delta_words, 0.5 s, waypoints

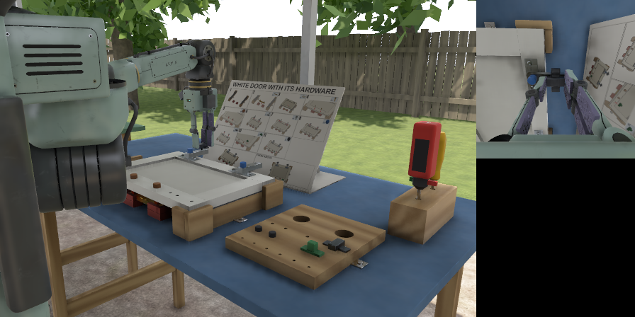R -105 251 1149, 0 100 2, 70 -2 72, 31. Base. Camera 360, 0 26 97, 100 0 0

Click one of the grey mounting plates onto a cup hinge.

R down 1 away 1 tipnear 1 close 11
